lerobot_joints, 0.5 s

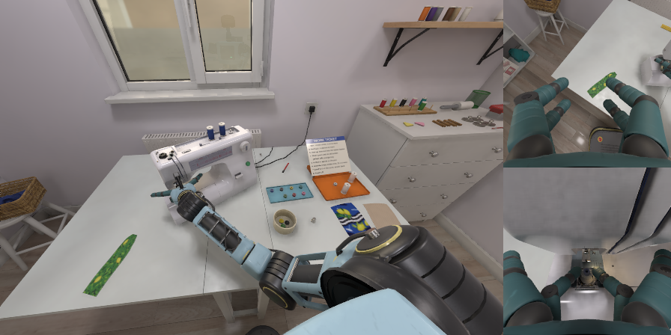R joints 20 -8 -20 84 -27 -46 118, 669 -71 873, 91 2 -42, 3 -100 1, 112, tips 19 -92 115, 19 92 115, -19 15 131, -19 -16 132. L joints 115 81 -95 134 -107 80 -31, 474 291 1079, 64 5 -77, 9 -100 0, 51, tips 19 34 131, 19 -33 131, -19 -33 131, -19 33 131. Torso joints 664. Base. Head -34 40. Camera 123 -46 1373, 63 -43 -65, -57 -82 0
{"right_j1.pos": 20.4, "right_j2.pos": -8.2, "right_j3.pos": -20.2, "right_j4.pos": 84.4, "right_j5.pos": -26.5, "right_j6.pos": -45.5, "right_j7.pos": 117.5, "right_grip.pos": 100, "right_thumb_x.pos": 18.5, "right_thumb_y.pos": -92.1, "right_thumb_z.pos": 115.1, "right_index_x.pos": 18.6, "right_index_y.pos": 91.9, "right_index_z.pos": 115.2, "right_middle_x.pos": -18.6, "right_middle_y.pos": 14.7, "right_middle_z.pos": 131.3, "right_ring_x.pos": -18.6, "right_ring_y.pos": -16.0, "right_ring_z.pos": 132.1, "left_j1.pos": 115.1, "left_j2.pos": 81.1, "left_j3.pos": -94.7, "left_j4.pos": 133.8, "left_j5.pos": -107.1, "left_j6.pos": 80.2, "left_j7.pos": -31.4, "left_grip.pos": 45, "left_thumb_x.pos": 19.0, "left_thumb_y.pos": 33.6, "left_thumb_z.pos": 130.9, "left_index_x.pos": 18.6, "left_index_y.pos": -33.4, "left_index_z.pos": 130.9, "left_middle_x.pos": -18.6, "left_middle_y.pos": -33.3, "left_middle_z.pos": 130.9, "left_ring_x.pos": -18.6, "left_ring_y.pos": 33.4, "left_ring_z.pos": 131.1, "t1.pos": 663.6, "forward.pos": 0.0, "left.pos": 0.0, "turn_left.pos": 0.0, "pan.pos": -34.4, "tilt.pos": 40.1}

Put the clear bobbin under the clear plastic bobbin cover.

{"right_j1.pos": 19.8, "right_j2.pos": -7.8, "right_j3.pos": -20.2, "right_j4.pos": 84.1, "right_j5.pos": -25.7, "right_j6.pos": -44.8, "right_j7.pos": 117.2, "right_grip.pos": 100, "right_thumb_x.pos": 18.5, "right_thumb_y.pos": -92.2, "right_thumb_z.pos": 115.0, "right_index_x.pos": 18.6, "right_index_y.pos": 91.4, "right_index_z.pos": 115.2, "right_middle_x.pos": -18.6, "right_middle_y.pos": 6.2, "right_middle_z.pos": 128.4, "right_ring_x.pos": -18.6, "right_ring_y.pos": -7.6, "right_ring_z.pos": 129.6, "left_j1.pos": 115.1, "left_j2.pos": 81.2, "left_j3.pos": -94.7, "left_j4.pos": 133.8, "left_j5.pos": -107.1, "left_j6.pos": 80.2, "left_j7.pos": -31.4, "left_grip.pos": 45, "left_thumb_x.pos": 19.0, "left_thumb_y.pos": 34.0, "left_thumb_z.pos": 131.0, "left_index_x.pos": 18.6, "left_index_y.pos": -34.1, "left_index_z.pos": 131.3, "left_middle_x.pos": -18.6, "left_middle_y.pos": -33.7, "left_middle_z.pos": 131.2, "left_ring_x.pos": -18.6, "left_ring_y.pos": 33.5, "left_ring_z.pos": 131.3, "t1.pos": 663.6, "forward.pos": 0.1, "left.pos": 0.0, "turn_left.pos": 0.0, "pan.pos": -34.4, "tilt.pos": 40.1}
